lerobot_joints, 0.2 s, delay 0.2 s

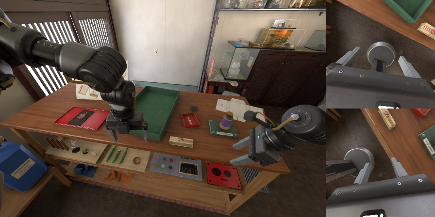R joints 129 47 -122 138 -46 8 -69, 415 -195 165, 15 40 -91, 94 -34 0, 60. L joints 124 29 -111 129 -69 21 19, 416 190 165, 0 0 -100, 17 -98 0, 110. Torso joints 644. Base. Camera 135 14 553, 78 13 -62, 17 -99 0
{"right_j1.pos": 128.8, "right_j2.pos": 47.4, "right_j3.pos": -122.1, "right_j4.pos": 137.6, "right_j5.pos": -45.9, "right_j6.pos": 7.6, "right_j7.pos": -69.2, "right_grip.pos": 54, "left_j1.pos": 123.9, "left_j2.pos": 28.9, "left_j3.pos": -110.7, "left_j4.pos": 128.9, "left_j5.pos": -68.7, "left_j6.pos": 20.6, "left_j7.pos": 18.5, "left_grip.pos": 100, "t1.pos": 644.4, "forward.pos": 0.0, "left.pos": 0.0, "turn_left.pos": 0.0}

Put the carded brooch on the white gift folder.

{"right_j1.pos": 128.9, "right_j2.pos": 47.2, "right_j3.pos": -122.0, "right_j4.pos": 137.7, "right_j5.pos": -45.8, "right_j6.pos": 7.5, "right_j7.pos": -69.0, "right_grip.pos": 54, "left_j1.pos": 123.9, "left_j2.pos": 29.0, "left_j3.pos": -110.7, "left_j4.pos": 129.0, "left_j5.pos": -68.7, "left_j6.pos": 20.6, "left_j7.pos": 18.3, "left_grip.pos": 100, "t1.pos": 644.4, "forward.pos": 2.4, "left.pos": 0.0, "turn_left.pos": 1.6}
